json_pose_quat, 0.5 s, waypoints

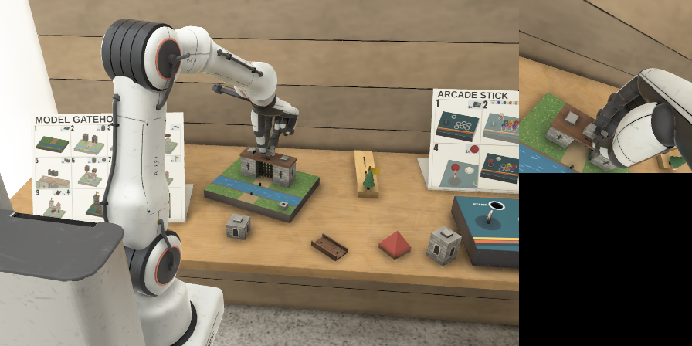R 649 -112 148, 4 7 -100, 97 -26 2, 4, tips 22 52 176, 34 77 178, 9 77 178, -14 61 79, -31 60 72. Base. Camera -521 -351 794, 83 18 -53, 21 -98 -1
{"arm": {"position": [0.649, -0.112, 0.148], "rotation": [0.016, -0.793, -0.608, -0.037], "gripper": 0.004, "thumb": [0.022, 0.052, 0.176], "index": [0.034, 0.077, 0.178], "middle": [0.009, 0.077, 0.178], "ring": [-0.014, 0.061, 0.079], "little": [-0.031, 0.060, 0.072]}, "base": [0.000, 0.000, 0.000]}

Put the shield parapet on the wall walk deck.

{"arm": {"position": [0.650, -0.111, 0.138], "gripper": 0.000, "thumb": [0.023, 0.065, 0.172], "index": [0.032, 0.070, 0.176], "middle": [0.009, 0.069, 0.175], "ring": [-0.015, 0.062, 0.079], "little": [-0.031, 0.059, 0.072]}}
